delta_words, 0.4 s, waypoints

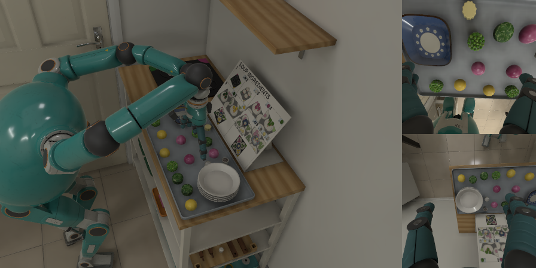R 29 727 732, 0 100 1, -38 0 92, 126, tips 0 -75 146, 12 74 147, -12 74 147. L 3 939 1067, 0 100 0, 38 0 -93, 126, tips 0 96 130, 12 -96 133, -12 -96 133. Base. Camera 1039, 5 69 72, 100 -7 0

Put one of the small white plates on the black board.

R right 1 tipaway 0 L right 1t500500500i500500500m500500500 B558474369
